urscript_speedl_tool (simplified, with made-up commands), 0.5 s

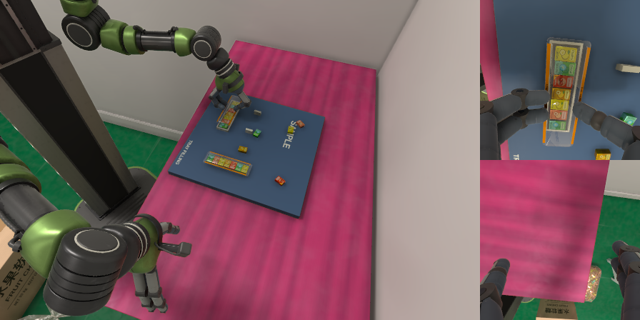R -124 567 142, 16 99 -4, -8 -3 -100, 126, tips 0 -75 146, 12 74 147, -12 74 147. L -10 662 676, 0 100 0, 94 0 -34, 26, tips 0 23 129, 12 -20 130, -12 -20 130. Base. Camera 716, 3 82 58, 100 -4 0

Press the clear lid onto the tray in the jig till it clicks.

right: speedl(in_tool([0.000, 0.000, 0.000, 0.00, 0.00, 0.00]), a=5)
right: rq_move(0)
right: set_thumb([0.000, 0.000, 0.000])
right: set_index([0.000, 0.000, 0.000])
right: set_middle([0.000, 0.000, 0.000])
left: speedl(in_tool([0.002, -0.004, 0.031, -0.05, 0.01, 0.00]), a=5)
left: rq_move(233)
left: set_thumb([0.000, 0.000, 0.000])
left: set_index([0.000, 0.000, 0.000])
left: set_middle([0.000, 0.000, 0.000])
set_base([0.000, 0.000, 0.000])
